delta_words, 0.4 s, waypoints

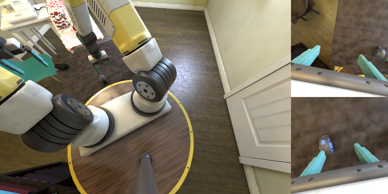R -310 589 514, 1 100 0, 86 -1 50, 84. L -625 419 381, 0 100 0, 88 0 47, 110. Camera 708, 0 90 43, 100 0 0

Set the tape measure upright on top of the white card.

R left 45 down 11 near 22 ccw 4 L right 0
